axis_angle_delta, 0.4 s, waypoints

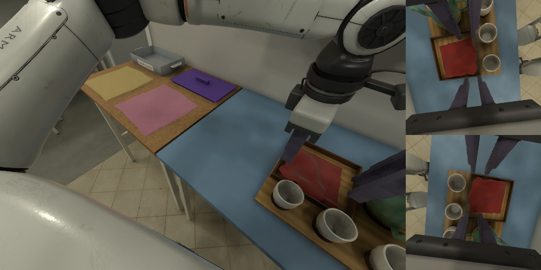R 384 -199 894, 12 2 -99, 95 -29 11, 26. L 423 -69 893, 8 -8 -99, -95 29 -10, 26. Base. Camera 143 32 1186, 62 28 -74, 41 -91 0

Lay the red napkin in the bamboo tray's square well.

right position: -5.3 -1.2 6.0; rotation: -0.88 0.48 -0.01 1.9
left position: -3.2 5.7 6.0; rotation: 0.99 -0.10 -0.02 2.2
base: 0.0 0.0 0.0
